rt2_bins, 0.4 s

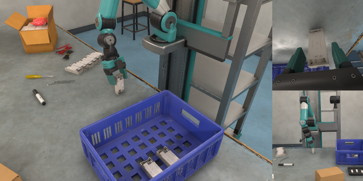R 549 -66 837, -4 32 -95, -99 -12 0, 64. Camera 1024 659 1394, -51 -63 -59, -77 63 -1

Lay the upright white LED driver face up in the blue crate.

0 127 130 129 71 122 129 81
